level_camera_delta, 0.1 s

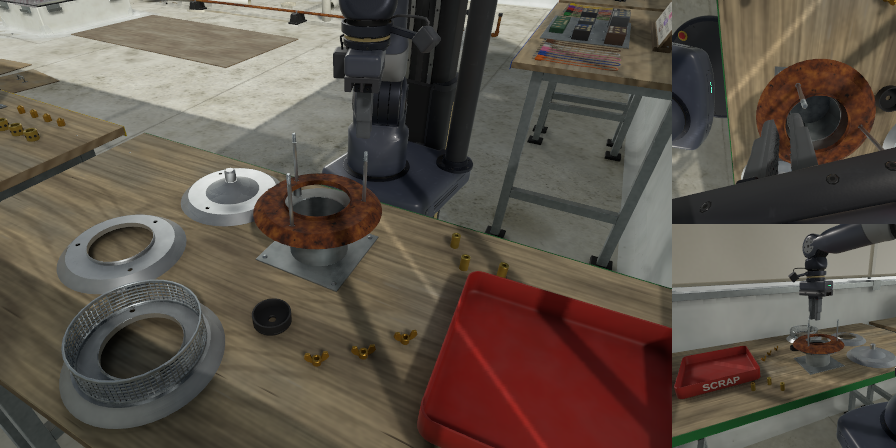R 43 286 634, 1 100 0, -16 0 -99, 14. Base. Camera 507, 0 60 80, 100 0 0

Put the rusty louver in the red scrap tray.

R452524520500500501500 B500500500
